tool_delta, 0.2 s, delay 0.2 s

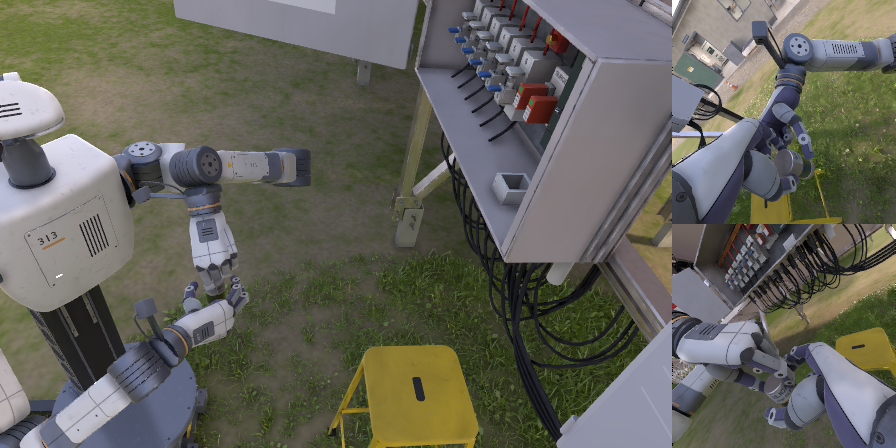R -180 714 587, -16 26 95, 99 0 16, 61, tips 16 9 125, 24 85 126, 6 85 125, -10 41 59, -22 41 54. L -183 705 592, 8 100 2, -28 0 96, 21, tips 15 -22 124, 15 -71 125, 6 -45 63, -10 -41 57, -22 -41 52. Base. Camera 1796, 5 67 74, 100 -8 0

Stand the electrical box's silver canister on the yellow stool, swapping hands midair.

R498500494500500500502t499499500i500501500m500501500r500500505l500499503 L500500500500500500485t501486497i501514497m500500500r499499499l500500500 B500500500
